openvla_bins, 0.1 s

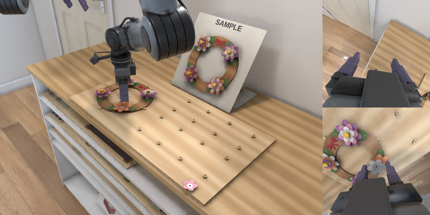R -133 -50 1017, 0 82 57, 17 56 -81, 53. L -410 -497 1402, 22 51 83, 87 28 -40, 94. Base. Camera 612, 0 -82 -57

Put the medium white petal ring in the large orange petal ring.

126 132 127 128 129 129 136 128 128 128 128 128 128 255 128 128 128
